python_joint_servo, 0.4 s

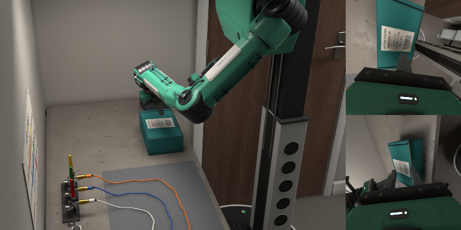R joints -55 1 -11 127 -32 -27 120, 253 -198 971, 75 -4 -66, -66 5 -75, 40. L joints 45 3 -85 84 65 -84 -15, 371 -129 973, -32 -11 -94, -95 8 31, 0. Torso joints 923. Base. Camera 824 1594 1966, -24 -84 -49, -96 28 1
right.servo_j([-0.957, 0.021, -0.200, 2.218, -0.558, -0.471, 2.100])
right.gripper.move(0.040)
left.servo_j([0.792, 0.060, -1.484, 1.468, 1.133, -1.471, -0.267])
left.gripper.move(0.000)
torso.move(0.923)
base.move(0.000, 0.000, 0.000)

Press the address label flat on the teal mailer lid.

left.servo_j([0.749, -0.058, -1.521, 1.276, 1.095, -1.394, -0.317])
